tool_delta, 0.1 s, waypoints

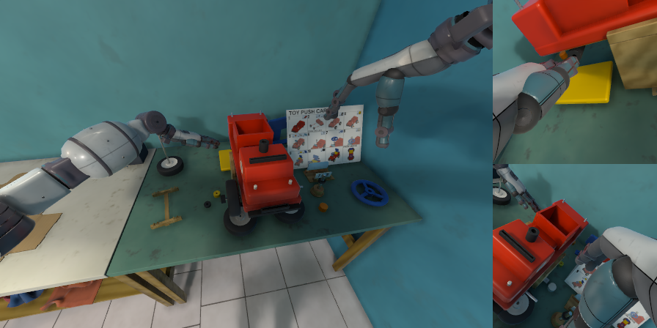R 255 188 353, 0 100 -1, -40 1 92, 119, tips 21 -14 152, 30 130 154, 6 130 155. L -237 502 617, 7 100 -2, -73 4 -68, 35, tips 72 -128 92, 37 -177 119, 6 -190 126. Base. Head -9 41. Camera 1412, 0 66 75, 100 0 0

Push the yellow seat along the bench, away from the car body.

R500501500500500500500 L506493541496494506499t500500500i501500501m500501499 B500500500 E499500
